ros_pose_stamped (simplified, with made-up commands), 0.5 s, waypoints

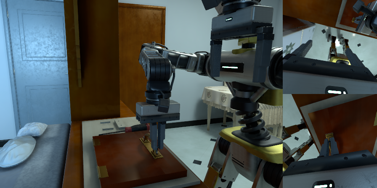R 421 89 63, 0 0 -100, 100 0 0, 8. L 311 234 270, 0 0 -100, 0 -100 0, 110. Base. Camera 619 563 298, -30 -94 -17, -95 30 0
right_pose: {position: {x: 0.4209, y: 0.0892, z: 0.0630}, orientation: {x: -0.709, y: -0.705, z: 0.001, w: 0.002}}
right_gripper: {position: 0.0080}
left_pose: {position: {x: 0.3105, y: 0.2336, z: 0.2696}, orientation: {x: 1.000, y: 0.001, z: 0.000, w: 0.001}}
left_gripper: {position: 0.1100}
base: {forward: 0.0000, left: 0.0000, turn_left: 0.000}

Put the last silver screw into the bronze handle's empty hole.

right_pose: {position: {x: 0.4212, y: 0.0892, z: 0.0569}, orientation: {x: -0.709, y: -0.706, z: 0.001, w: 0.002}}
right_gripper: {position: 0.0000}
left_pose: {position: {x: 0.3105, y: 0.2336, z: 0.2696}, orientation: {x: 1.000, y: 0.001, z: 0.000, w: 0.000}}
base: {forward: -0.0001, left: 0.0000, turn_left: 0.000}
